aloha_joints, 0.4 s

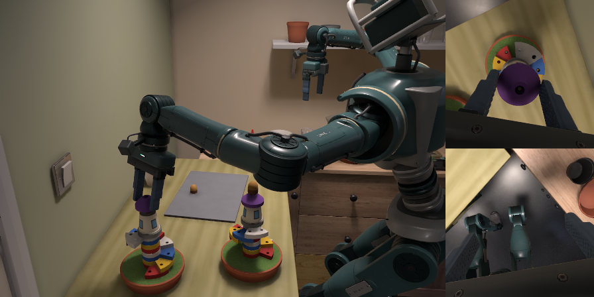R joints 123 54 -98 118 -64 97 -115, 361 -208 298, 0 0 -100, 0 -100 0, 110. L joints 105 85 -96 88 -103 98 84, 401 590 213, 3 24 -97, 99 -12 0, 52. Torso joints 324. Base. Camera -192 1098 649, 55 -74 -38, -81 -59 -1
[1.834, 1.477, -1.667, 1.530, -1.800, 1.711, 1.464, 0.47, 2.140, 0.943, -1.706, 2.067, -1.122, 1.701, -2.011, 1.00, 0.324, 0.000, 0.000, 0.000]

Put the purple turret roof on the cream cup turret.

[1.806, 1.484, -1.680, 1.538, -1.800, 1.671, 1.475, 0.38, 2.140, 0.944, -1.706, 2.067, -1.122, 1.701, -2.011, 1.00, 0.324, 0.000, 0.000, 0.000]
